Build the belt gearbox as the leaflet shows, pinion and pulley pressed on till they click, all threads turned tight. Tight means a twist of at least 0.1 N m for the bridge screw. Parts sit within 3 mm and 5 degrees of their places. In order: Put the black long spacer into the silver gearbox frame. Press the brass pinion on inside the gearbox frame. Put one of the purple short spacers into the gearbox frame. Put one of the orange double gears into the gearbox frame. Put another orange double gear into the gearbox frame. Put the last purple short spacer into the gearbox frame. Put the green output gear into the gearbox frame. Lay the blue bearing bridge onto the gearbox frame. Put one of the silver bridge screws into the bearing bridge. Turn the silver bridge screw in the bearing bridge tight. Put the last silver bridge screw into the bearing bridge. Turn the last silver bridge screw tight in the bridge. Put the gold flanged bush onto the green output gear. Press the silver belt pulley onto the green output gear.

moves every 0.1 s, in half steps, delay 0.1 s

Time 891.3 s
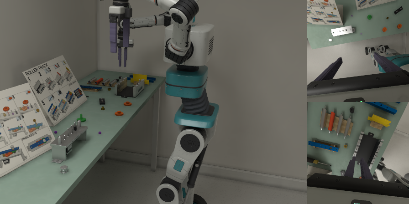C520 R455642802500600500600500494020e527568822 L469579618500600500527500596128e529533578

hold
hold
hold
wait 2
Le493506495
hold
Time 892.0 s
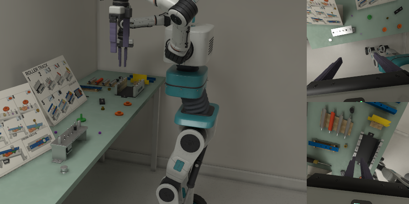C520 R455642802500600500600500494020e528568822 L469579618500600500527500596128e528534578

hold
hold
hold
Le505494504
Le518480515
Le525470525
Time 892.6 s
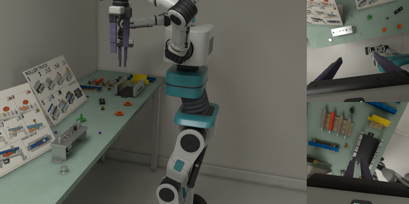C520 R455642802500600500600500494020e528568822 L468579617500600500527500596128e528534578

Le522476521
hold
hold
hold
hold
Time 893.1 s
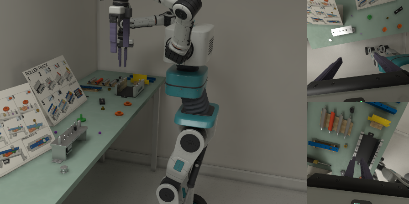C520 R455642802500600500600500494020e527568822 L468579617500600500527500596128e532529581

Le496506494
hold
hold
hold
hold
Le493506495
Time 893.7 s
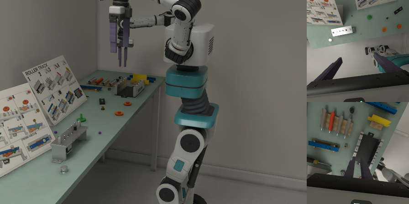C520 R455642802500600500600500494020e527568822 L469579618500600500527500596128e531530581

hold
Le494508493
hold
hold
hold
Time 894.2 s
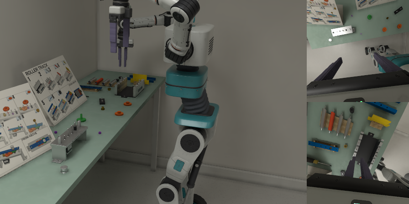C520 R455642802500600500600500494020e528568822 L469579618500600500527500596128e530532579

hold
Le493506495
hold
hold
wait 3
Le494508493
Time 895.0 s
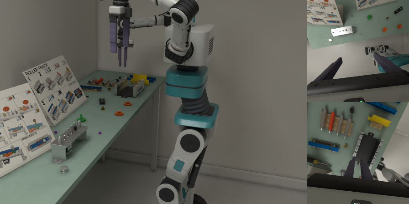C520 R455642802500600500600500494020e528568822 L468579618500600500527500596128e529532579

hold
hold
hold
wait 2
Le495506496
hold
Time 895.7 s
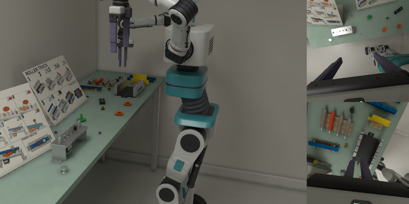C520 R455642802500600500600500494020e528568822 L469579618500600500527500596128e528533578

hold
hold
hold
Le513484511
Le525470525
Le523472524
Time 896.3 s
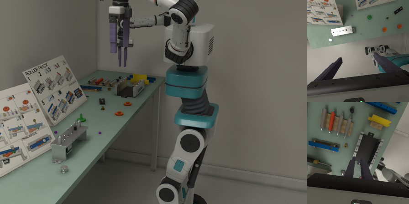C520 R455642802500600500600500494020e528568822 L468579617500600500527500596128e529533578

hold
hold
hold
hold
hold
hold
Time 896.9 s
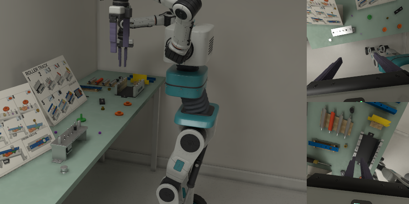C520 R455642802500600500600500494020e527568822 L469579618500600500527500596128e532529581

Le495506496
hold
hold
hold
hold
Le494506493
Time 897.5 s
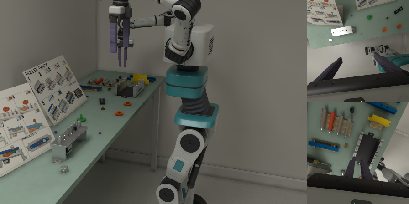C520 R455642802500600500600500494020e528568822 L468579618500600500527500596128e531530581

hold
Le494508493
hold
hold
hold
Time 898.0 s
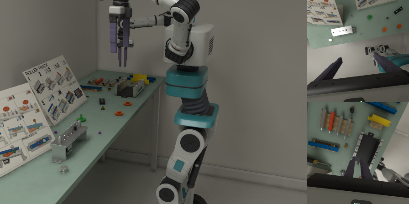C520 R455642802500600500600500494020e527568822 L469579618500600500527500596128e530532579

hold
Le493506495
hold
hold
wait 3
Le494508493
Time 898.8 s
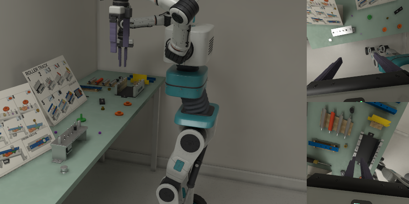C520 R455642802500600500600500494020e528568822 L468579618500600500527500596128e529532579

hold
hold
hold
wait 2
Le493506495
hold
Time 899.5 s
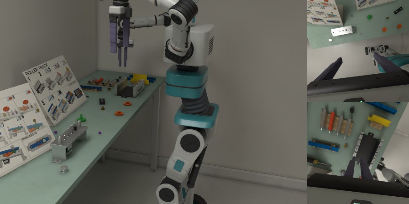C520 R455642802500600500600500494020e528568822 L469579618500600500527500596128e529533578

hold
hold
hold
Le506492507
Le519478518
Le525470525
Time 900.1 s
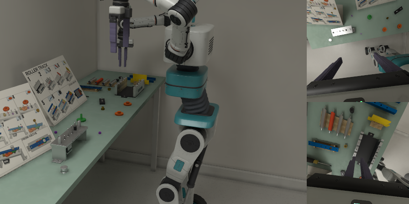C520 R455642802500600500600500494020e527568822 L468579617500600500527500596128e528533578

hold
Le508492507
hold
hold
hold
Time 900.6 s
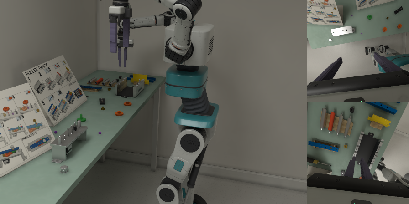C520 R455642802500600500600500494020e527568822 L468579617500600500527500596128e532529581

hold
Le496506494
hold
hold
Le495506496
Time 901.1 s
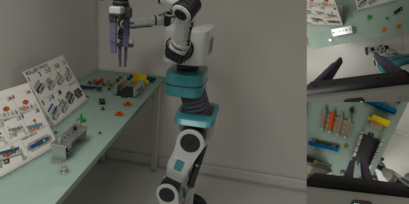C520 R455642802500600500600500494020e527568822 L468579617500600500527500596128e531530581

hold
Le492508493
hold
hold
hold
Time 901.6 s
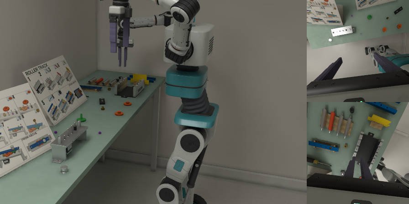C520 R455642802500600500600500494020e528568822 L469579617500600500527500596128e530531579

hold
hold
Le494508493
hold
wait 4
Le493506495
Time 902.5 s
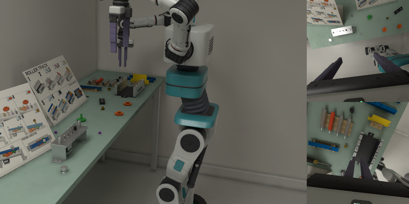C520 R455642802500600500600500494020e527568822 L468579618500600500527500596128e529532579

hold
hold
hold
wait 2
Le493508495
hold
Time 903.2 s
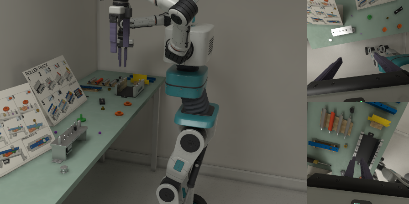C520 R455642802500600500600500494020e527568822 L468579618500600500527500596128e529533578

hold
hold
hold
hold
Le511486511
Le524472522
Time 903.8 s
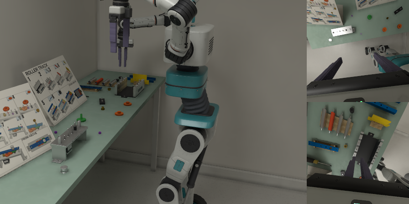C520 R455642802500600500600500494020e528568822 L468579618500600500527500596128e528534577

Le525472525
hold
hold
hold
hold
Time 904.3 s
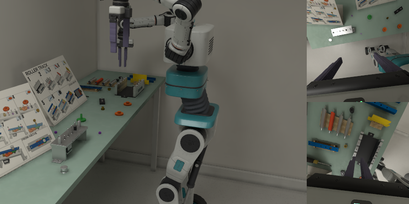C520 R455642802500600500600500494020e528568822 L468579617500600500527500596128e532530581

hold
hold
hold
Le494506493
hold
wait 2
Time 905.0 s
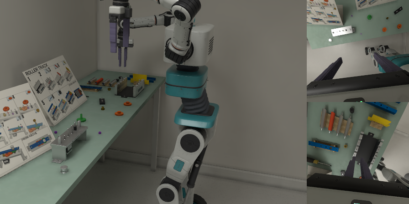C520 R455642802500600500600500494020e528568822 L468579618500600500527500596128e531530580

hold
hold
Le494506493
hold
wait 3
Le495506496
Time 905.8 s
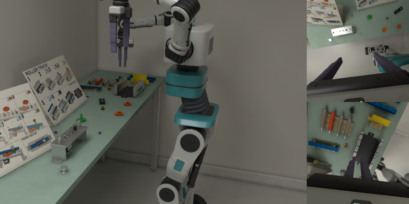C520 R455642802500600500600500494020e527568822 L469579618500600500527500596128e530531580

hold
Le493508495
hold
hold
hold
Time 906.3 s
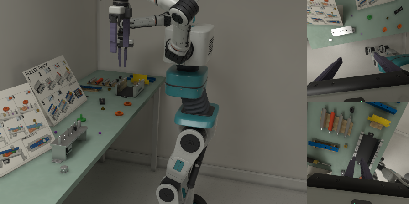C520 R455642802500600500600500494020e528568822 L468579618500600500527500596128e529533579

hold
Le495504496
hold
hold
hold
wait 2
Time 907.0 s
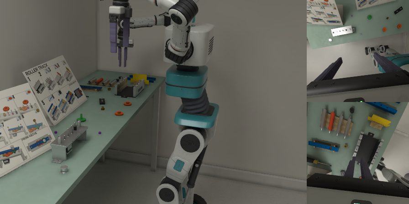C520 R455642802500600500600500494020e527568822 L469579618500600500527500596128e529533578

Le493508495
hold
hold
hold
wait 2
Le510488508
